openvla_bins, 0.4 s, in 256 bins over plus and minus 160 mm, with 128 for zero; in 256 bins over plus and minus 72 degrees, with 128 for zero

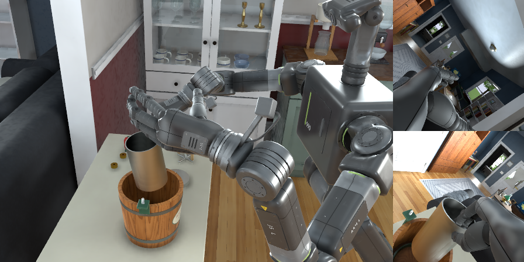R -114 23 1156, -28 87 40, -89 -7 -46, 0, tips 14 39 124, 23 51 125, 5 54 125, -10 43 56, -22 41 51. L -52 -65 678, -33 -61 72, 93 -5 37, 96, tips 15 12 123, 21 -106 124, 4 -106 125, -13 -107 122, -28 -104 102. Base. Camera 964, 4 -87 -50

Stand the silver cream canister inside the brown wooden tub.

125 180 158 128 128 128 1 128 128 128 128 128 128 128 128 128 128 128 128 128 128 128 128 128 128 128 128 128 255 128 128 128 128 128 128 128 128 128 128 128 128 128 128 128 128 128 128
